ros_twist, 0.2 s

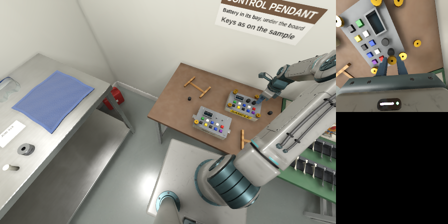R 598 -203 92, 1 0 -100, 89 -46 0, 25. Base. Camera -15 171 784, 45 16 -88, 33 -94 0

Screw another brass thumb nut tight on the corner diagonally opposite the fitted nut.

twist: {linear: {x: -0.147, y: 0.143, z: -0.002}, angular: {x: -0.02, y: 0.02, z: 1.90}}
gripper: {position: 0.019}
cmd_vel: {linear: {x: 0.000, y: 0.000}, angular: {z: 0.00}}
